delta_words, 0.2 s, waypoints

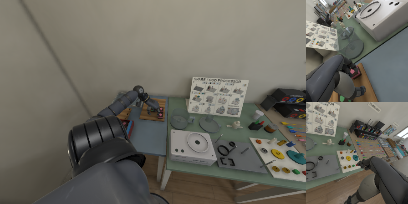R 489 307 78, 0 100 0, 81 0 59, 96, tips 15 -12 123, 21 106 124, 4 106 125, -13 107 122, -28 104 102. L 5 583 522, -1 100 0, -99 -1 11, 28, tips 15 -17 124, 15 -76 126, 6 -44 74, -10 -40 66, -22 -39 59. Base. Head 54 41. Camera 659, 0 66 75, 100 0 0

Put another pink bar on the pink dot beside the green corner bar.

R right 0 tipaway 0t500500500 L right 40 away 20 cw 1 close 1t500500500i500500500m500500499r500500499l501500499 B500500500 E496500
